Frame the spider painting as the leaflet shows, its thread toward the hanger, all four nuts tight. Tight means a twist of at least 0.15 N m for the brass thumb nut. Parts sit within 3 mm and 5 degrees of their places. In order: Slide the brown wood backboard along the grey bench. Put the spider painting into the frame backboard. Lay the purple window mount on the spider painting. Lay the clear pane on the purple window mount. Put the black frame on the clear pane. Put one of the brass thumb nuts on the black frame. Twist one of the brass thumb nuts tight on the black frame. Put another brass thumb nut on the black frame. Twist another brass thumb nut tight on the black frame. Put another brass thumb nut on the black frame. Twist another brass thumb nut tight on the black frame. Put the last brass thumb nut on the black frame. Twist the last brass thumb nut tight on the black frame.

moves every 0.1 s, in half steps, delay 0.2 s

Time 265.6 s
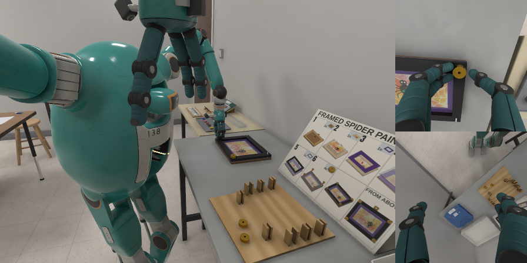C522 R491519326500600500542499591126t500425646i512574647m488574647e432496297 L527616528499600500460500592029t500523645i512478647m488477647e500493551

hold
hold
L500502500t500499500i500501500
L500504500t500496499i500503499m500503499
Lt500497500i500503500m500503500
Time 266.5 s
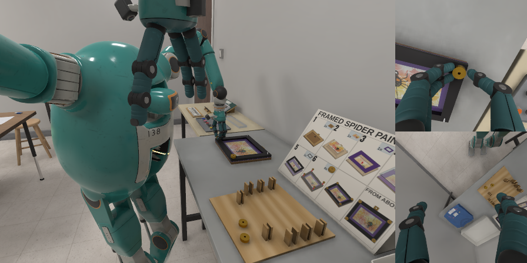C522 R491519326500600500542499591126t500425646i512574647m488574647e432496297 L527617528499600500456499590021t500519645i512481647m488480646e500493551

Lt500496499i500504499m500503499
Lt500493497i500508498m500506498
L500500500500504500500i500507498
L500500500500526500500t500493497i500507498m500507498
L501500502499554498500i500507498
L503500501499580498500i500508498
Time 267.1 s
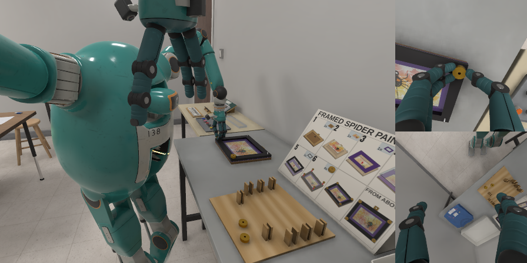C522 R491519326500600500542499591126t500425646i512574647m488574647e432496297 L527617528499600500459499591017t500516645i512482647m488482646e500493551

L503500501499598498500
L502500499499606498500t500493497
L500500500499610498500t500492497
L500500500500608500500t500490497i500508497m500507498
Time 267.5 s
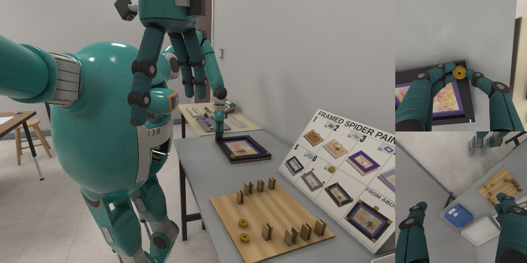C522 R491519326500600500542499591126t500425646i512574647m488574647e432496297 L527617528499600500520500598017t500516645i512482647m488482646e500493551

L502500499500608500500i500508497
L502500499499608498500
L500500500499608498500t500490496
L500500500499608498500
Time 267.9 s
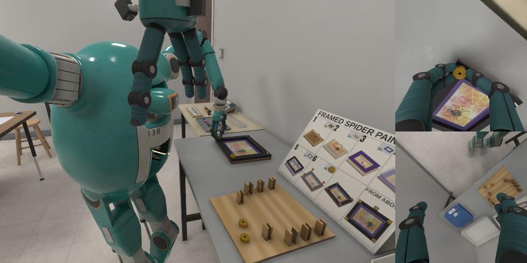C522 R491519326500600500542499591126t500425646i512574647m488574647e432496297 L528617527499600500585501553017t500516645i512483647m488482646e501494551

L501500497499610498500
L501500497499610498500
L499500498499608498500
L499498498499608498500
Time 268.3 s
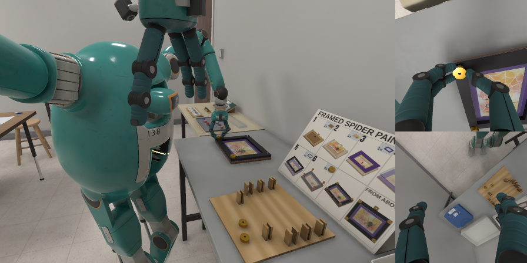C522 R491519326500600500542499591126t500425646i512574647m488574647e432496297 L528617527499600500597501476017t500516645i512483646m488482646e501494550

L499498498500606500500
L499500498500608500500
L499500498497608499500e495502503
L499498498497608499500
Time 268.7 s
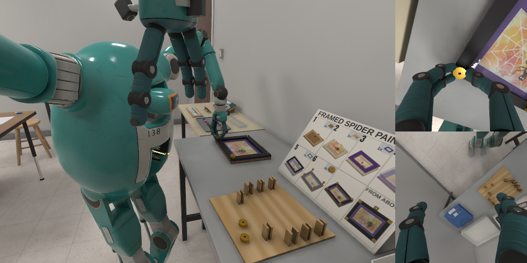C522 R491519326500600500542499591126t500425646i512574647m488574647e432496297 L528617527499600501550502414017t500516645i512483646m488482646e501494550

L499500498499608498500
L500500500499608498500
L500498500499608498500
L500498500499606498500
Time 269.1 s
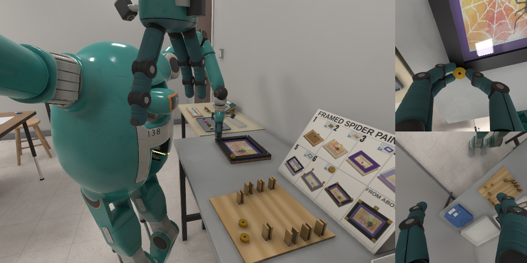C522 R491519326500600500542499591126t500425646i512574647m488574647e432496297 L527617526499600501472501404017t500516645i512483646m488482646e501494551

L498500501497608499500
L498500501497610499500
L500498500499610498500
L500498500499608498500
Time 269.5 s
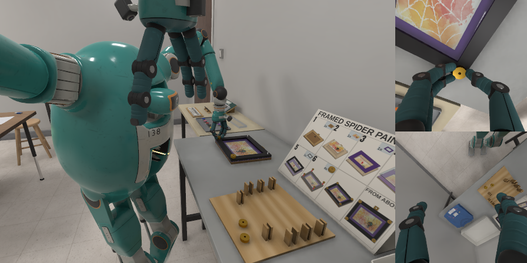C522 R491519326500600500542500591126t500425646i512574647m488574647e432496297 L527617527499600500412499452017t500516645i512483646m488482646e501493550

L500500500499608498500
L498500501500608500500
L500498500500600500500
L500498500500564500500
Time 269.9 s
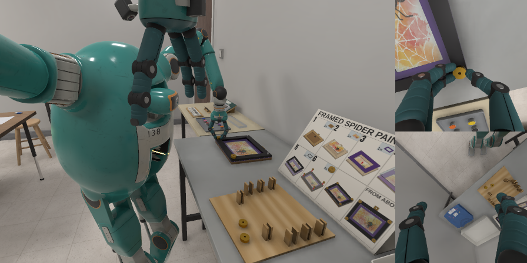C522 R491519326500600500542500591126t500425646i512574647m488574647e432496297 L527617527500600500405500531017t500516645i512483646m488482646e501493550

L500498500500524500500
hold
hold
Lt500493497i500506498m500506498
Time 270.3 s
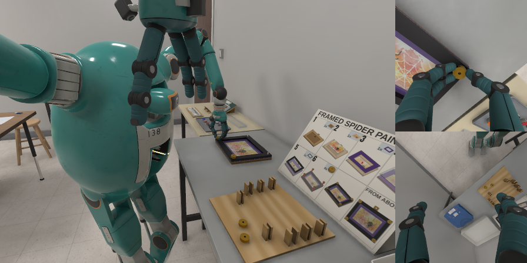C522 R491519326500600500542500591126t500425646i512574647m488574647e432496297 L527617527499600501423499564017t500516645i512483646m488482646e501493550

L500500500500498500500t500497499i500502499m500502499
L500498500500496500500t500501500i500499500m500499500
L500498500500492500500t500502500i500498500m500498500
L499496498500474500500t500503500i500497500m500497500
L499496498500450500500t500504500i500496500m500496500
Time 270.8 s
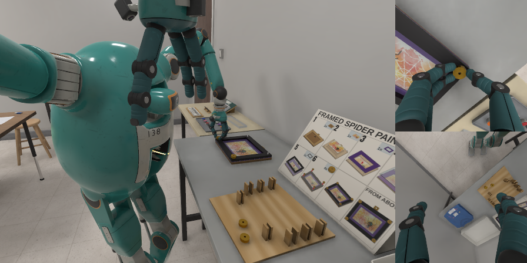C522 R491519326500600500542499591126t500425646i512574647m488574647e432496297 L527616527499600501422499562020t500518645i512481647m488481647e501493550

L499496498500420500500t500503500i500497500
L500496500501396502500t500503500m500499500
L500498500501388502500
L502500499500384500500
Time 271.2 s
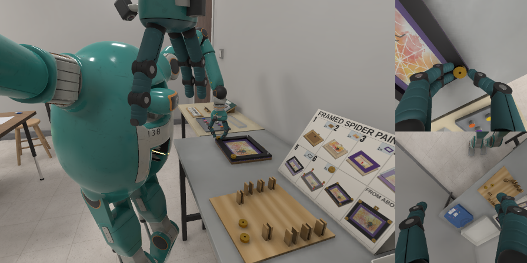C522 R491519326500600500542499591126t500425646i512574647m488574647e432496297 L527616526500600500402500522027t500522645i512478647m488478647e501492550

L501500497500384500500t500501500
L501500497501382502500
L502500499501384502500e496506505
L503500501501384502500
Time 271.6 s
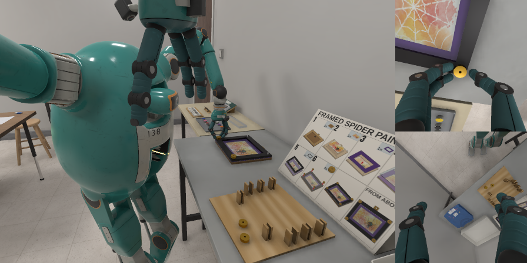C522 R491519326500600500542499591126t500425646i512574647m488574647e432496297 L527615526500600501420500440029t500523645i512478647m488478647e501492550

L504500500500384500500
L503500501503384501500
L503500501503384501500
L501500502500384500500
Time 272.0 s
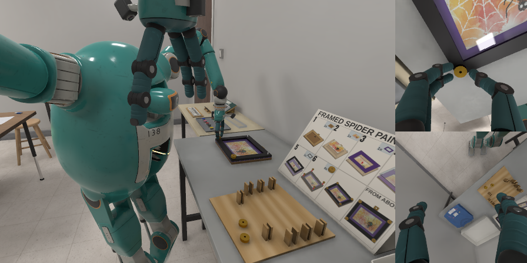C522 R491519326500600500542499591126t500425646i512574647m488574647e432496297 L528616526499600501494501400029t500524645i512478647m488478647e500493551

L501500502500384500500
L502500503501384502500
L501500502501384502500
L499500503501382502500
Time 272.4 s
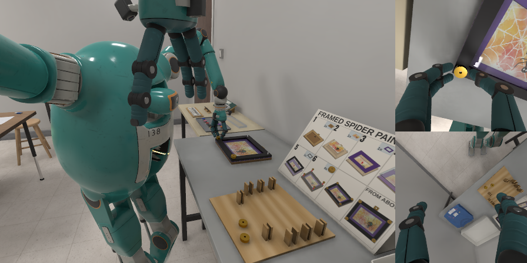C522 R491519326500600500542499591126t500425646i512574647m488574647e432496297 L528615527499600501572501431029t500524645i512478647m488478647e500493551

L499500503501382502500
L499500503503384501500
L499500503502384499500
L497500502500382500500
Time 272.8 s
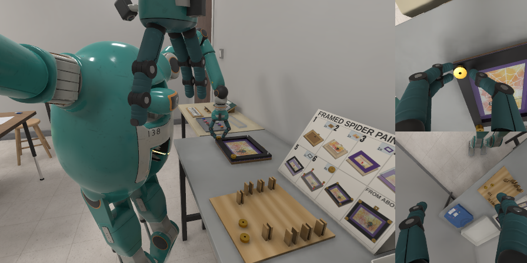C522 R491519326500600500542499591126t500425646i512574647m488574647e432496297 L528616527499600501599501510029t500524645i512478647m488478647e500493550

L497500502501382502500
L498500501501384502500
L498502501500384500500
L498504501500382500500
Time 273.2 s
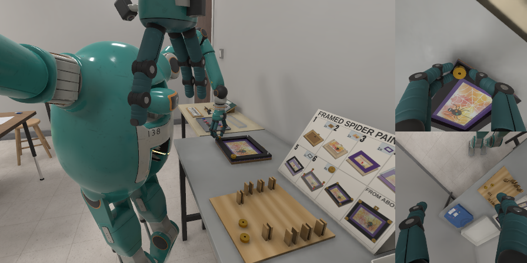C522 R491519326500600500542499591126t500425646i512574647m488574647e432496297 L528615528499600501557500582029t500524645i512478647m488478647e500493550

L497504499501382502500
L497504499501390502500
L499504498500432500500
L499502498500474500500
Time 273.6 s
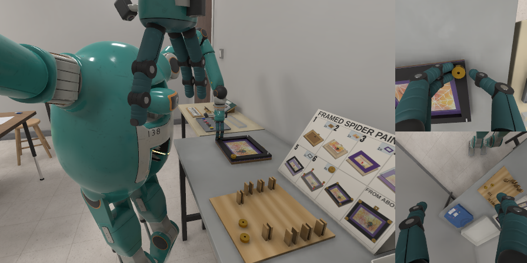C522 R491519326500600500542499591126t500425646i512574647m488574647e432496297 L527616528499600501475499597029t500524645i512478647m488478647e500493550

hold
hold
L500500500497500499500t500499500i500501500
L500502500496500498500t500495499i500504499m500504499
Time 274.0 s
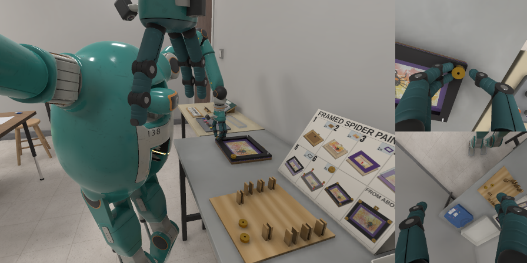C522 R491519326500600500542499591126t500425646i512574647m488574647e432496297 L527617528499600501455499589029t500524645i512478647m488478647e500493551

Lt500497500i500503500m500503500
Lt500495500i500505500m500505500
L500500500t500496500m500499500
Lt500496500i500499500
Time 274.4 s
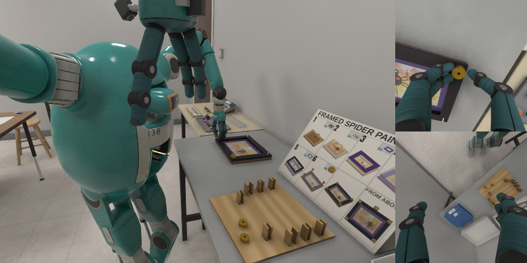C522 R491519326500600500542499591126t500425646i512574647m488574647e432496297 L527617527500600499455501589024t500520645i512480646m488479646e500493551

Lt500496500i500499500
Lt500498499i500504499m500503499
Lt500493497i500510497m500508498
Lt500488495i500514496m500512497
Lt500486494i500514495m500513496
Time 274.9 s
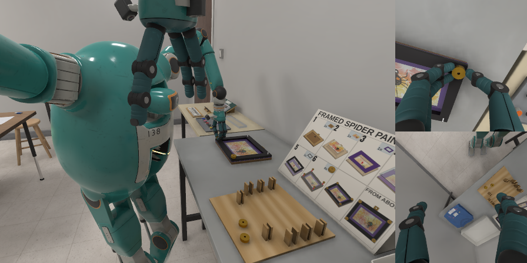C522 R491519326500600500542499591126t500425646i512574647m488574647e432496297 L527617527500600499455501589017t500516645i512482646m488481646e500493551

Lt500485493i500514495
Lt500484493
Lt500485493
Lm500512496
Li500514495
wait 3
L498500501
hold
hold
L499500503500524500500
L501500502500552500500
L502500503500576500500t500483492i500516494m500514495
L504500502500590500500
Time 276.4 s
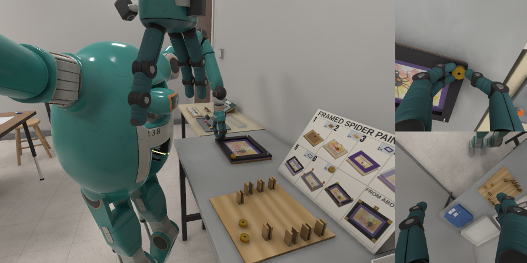C522 R491519326500600500542499591126t500425646i512574647m488574647e432496297 L527617528500600499466501594016t500515644i512482646m488482646e500493550

L504500502499596498500e496506505
L504500500499598498500
L504500500500598500500
L504500500500598500500
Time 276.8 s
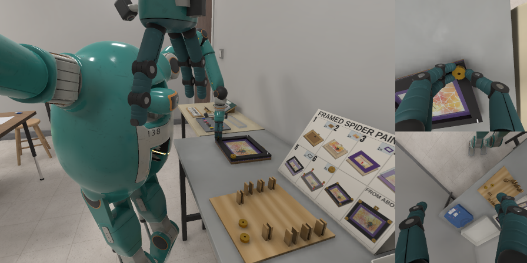C522 R491519326500600500542499591126t500425646i512574647m488574647e431495298 L528617528499600498531502595016t500515644i512483646m488482646e500494551

L504500500499600498500
L503500498499598498500
L502500496499598498500t500481491i500518493m500515494
L502500496500598500500
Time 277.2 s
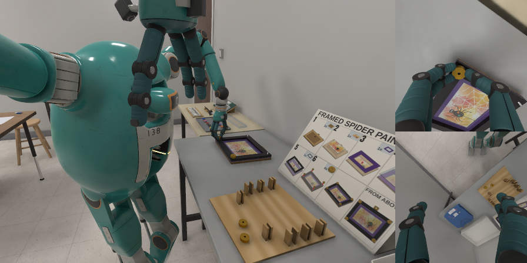C522 R491519326500600501542499591126t500425646i512574647m488574647e431495298 L528617528497600500587503550016t500515644i512483646m488482646e501495551

L504500495500598500500
L502500496499596498500t500480490i500519492m500516494
L501500495499580498500
L500500496499562498500
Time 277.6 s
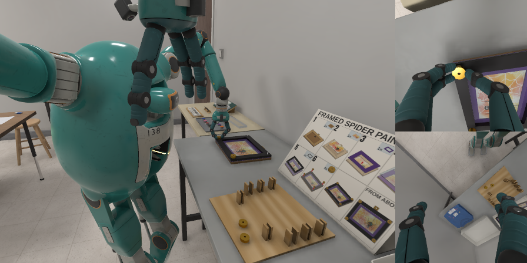C522 R491519326500600500542499591126t500425646i512574647m488574647e431495298 L529617527497600502598503480016t500515644i512483646m488482646e501495551

L501500497500554500500
L501500497500552500500
L501500497497550499500
L501500497497550499500
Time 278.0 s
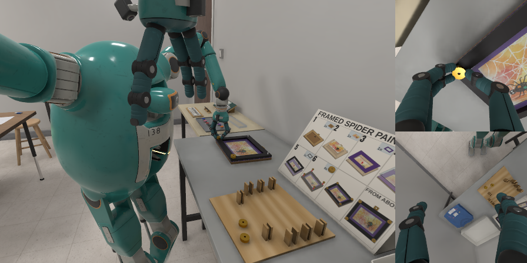C522 R491519326500600500542499591126t500425646i512574647m488574647e431495298 L529617526498600503578504438015t500515644i512483646m488482646e501496551

L501500497500552500500
L501500497500552500500
L499500498499550498500
L498500497499552498500
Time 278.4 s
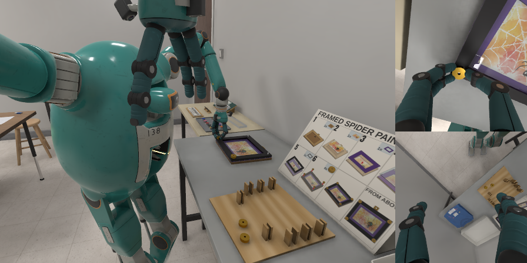C522 R491519326500600500542499591126t500425646i512574647m488574647e431495298 L529617526498600503549503413015t500515644i512483646m488482646e502496551

L498500497500552500500
L498500497500550500500
L499500498500550500500
L499498498498552501500
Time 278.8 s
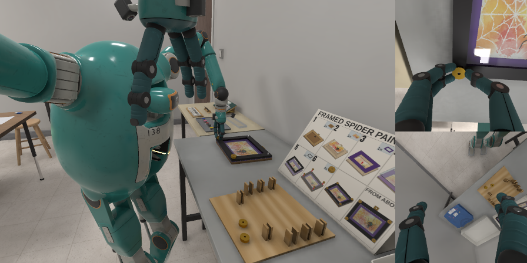C522 R491519326500600500542500591126t500425646i512574647m488574647e431495298 L529617526499600503513503401015t500515644i512483646m488482646e501496551

L497498499497552499500
L497500499499552498500
L497500499500552500500
L497500499500552500500
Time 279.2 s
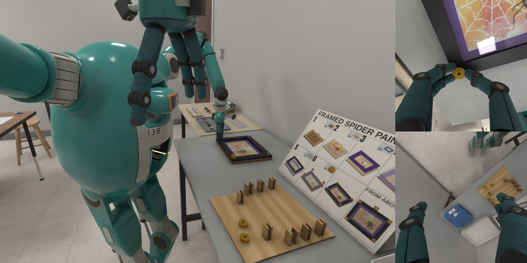C522 R491519326500600500542500591126t500425646i512574647m488574647e431495298 L528617525500600502475503403015t500515644i512483646m488482646e501495551

L497500499500550500500
L497498499500550500500
L497498499498552501500
L497500499498550501500
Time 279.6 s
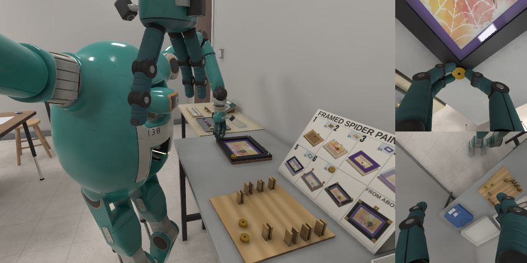C522 R491519326500600500542500591126t500425646i512574647m488574647e431495298 L528617525501600503441503420015t500515644i512483646m488482646e501495551

L498500501499538498500
L498498501499524498500
L498498501500518500500
L500500500500518500500
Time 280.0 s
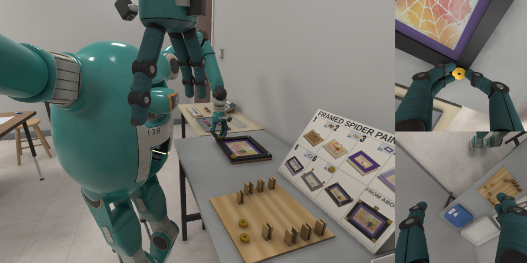C522 R491519326500600500542499591126t500425646i512574647m488574647e431495298 L528617525502600502419502442015t500515644i512483646m488483646e501494551

L500500500500494500500
hold
hold
hold
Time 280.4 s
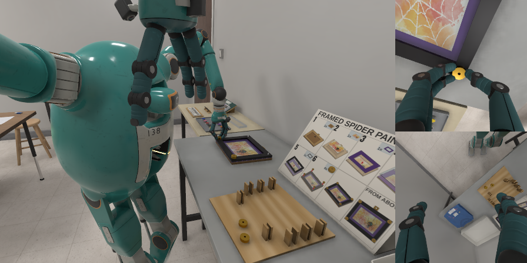C522 R491519326500600500542499591126t500425646i512574647m488574647e431495298 L527617526502600502418502443015t500515644i512483646m488483646e501494551

hold
L500500500500512500500
L500500500500522500500
L498500501500526500500
L498500501500524500500
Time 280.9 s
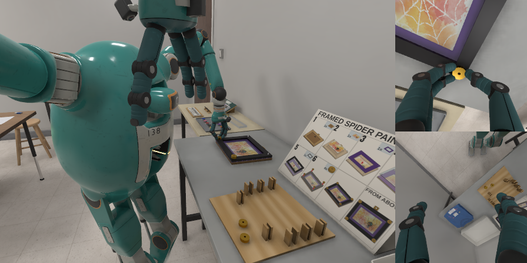C522 R491519326500600500542499591126t500425646i512574647m488574647e431495298 L527617526502600502415502448015t500515644i512483646m488483646e501494551

L498500501500516500500
hold
hold
L500500500500510500500
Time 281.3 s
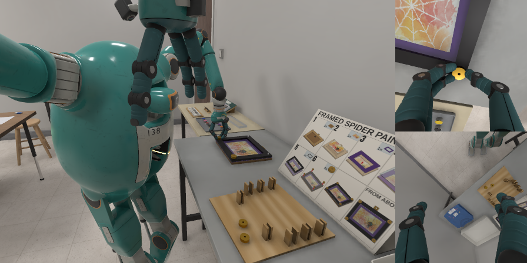C522 R491519326500600500542499591126t500425646i512574647m488574647e431495298 L527617526502600501409502459015t500515644i512484646m488482646e501494551

L498500501500520500500
hold
L500500500500506500500
hold
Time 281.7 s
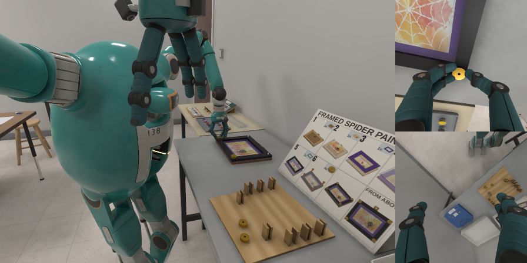C522 R491519326500600500542499591126t500425646i512574647m488574647e431495298 L527617526502600501406502467015t500515644i512484646m488482646e501494551

hold
Lt500489496i500509497m500508497
Lt500499500i500501500m500501500
Lt500502500i500499500m500499500
Lt500503500i500497500m500498500
L500500500t500503500i500497500m500497500
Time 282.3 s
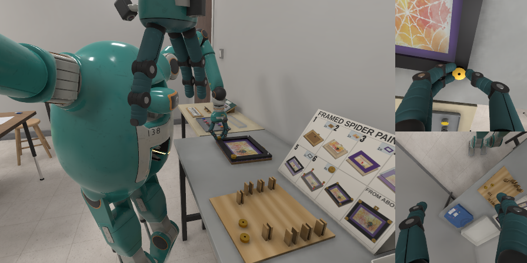C522 R491519326500600500542499591126t500425646i512574647m488574647e431495298 L527617526502600501405502468018t500517645i512482646m488481646e501494551

Lt500506500i500495500m500495500
Lt500506500i500495500m500494500
Li500497500m500497500
Lm500500501
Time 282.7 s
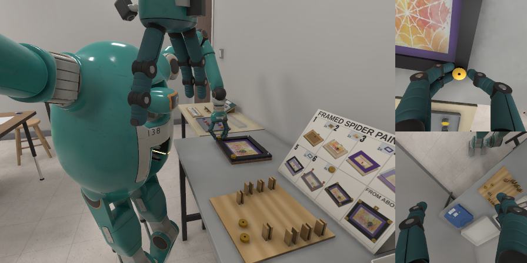C522 R491519326500600500542499591126t500425646i512574647m488574647e431495298 L527617526502600501405502468028t500522645i512478646m488476646e501494551

Lm500501500
Lm500501500
L500498500
hold
L500496500
L500490500
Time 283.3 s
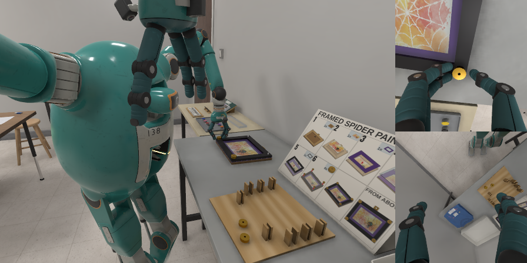C522 R491519326500600500542499591126t500425646i512574647m488574647e431495298 L527617526502600501405502468031t500524645i512476646m488476646e501493550

L500480500
L500468493500498500500
L504460479500492500500
L509462453498482501500
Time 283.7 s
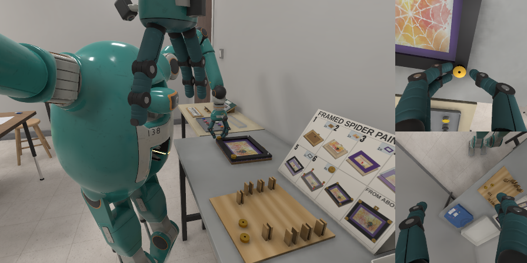C522 R491519326500600500542500591126t500425646i512574647m488574647e431495298 L527614526502600501405502468031t500524645i512476646m488476646e500489549

L513470422498470501500
L514482393498458501500
L518494376498452501500
L521500365499448503500
